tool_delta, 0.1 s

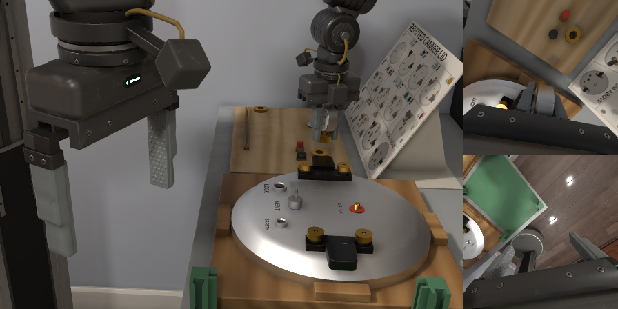R -89 232 394, 0 100 0, -50 0 -86, 110. L 195 446 1042, 0 100 0, 95 0 30, 27. Base. Camera 567, 1 43 90, 100 -2 0

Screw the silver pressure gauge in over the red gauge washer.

R500500500500500500500 L433487488499501517490 B500500500
